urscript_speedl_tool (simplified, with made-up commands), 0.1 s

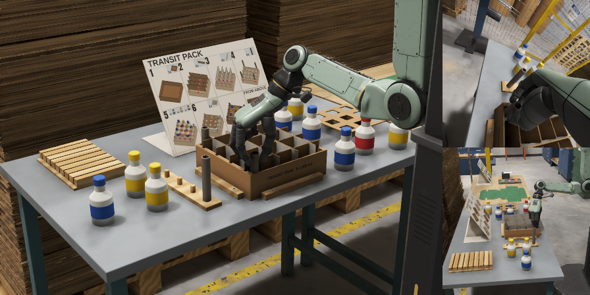R 71 666 1494, 2 100 -1, -99 2 -13, 19, tips 20 35 149, 31 73 150, 8 74 150, -14 52 67. Base. Camera 780, -1 39 92, 100 2 0

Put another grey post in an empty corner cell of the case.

speedl(in_tool([0.002, -0.002, -0.086, 0.00, 0.00, 0.00]), a=5)
rq_move(172)
set_thumb([0.000, 0.000, 0.000])
set_index([0.000, 0.016, 0.000])
set_middle([0.000, 0.014, 0.000])
set_ring([0.005, -0.008, 0.028])
set_base([0.000, 0.000, 0.00])
